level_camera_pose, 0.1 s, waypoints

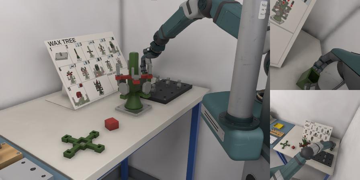R 64 374 1310, 0 100 0, -44 0 90, 32, tips 15 23 124, 21 70 125, 4 71 125. Base. Camera 1220, 0 34 94, 100 -1 0
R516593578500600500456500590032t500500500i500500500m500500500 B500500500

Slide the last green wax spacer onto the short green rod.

R516594578501600501455500589018t501508499i500494499m500497500
